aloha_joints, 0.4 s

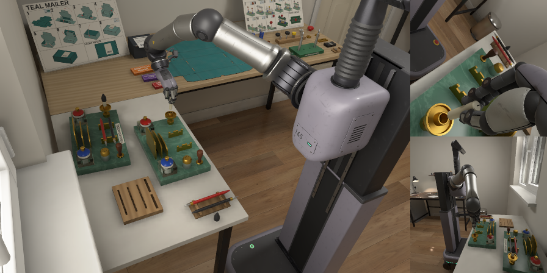R joints 124 35 -48 70 -144 90 8, 324 -481 135, 0 0 -100, -13 99 0, 4, tips 12 30 105, 21 46 106, 5 48 105, -8 35 50. Torso joints 749. Base. Camera 686 493 854, -35 -67 -65, -90 42 6
[2.156, 0.618, -0.843, 1.219, -2.507, 1.577, 0.137, 0.05, 0.012, 0.030, 0.105, 0.021, 0.046, 0.106, 0.005, 0.048, 0.105, -0.008, 0.035, 0.050, 0.749, 0.000, 0.000, 0.000]

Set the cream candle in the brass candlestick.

[2.137, 0.627, -0.830, 1.206, -2.502, 1.571, 0.140, 0.00, 0.014, 0.038, 0.103, 0.019, 0.041, 0.105, 0.005, 0.045, 0.103, -0.008, 0.035, 0.051, 0.749, 0.000, 0.000, 0.000]
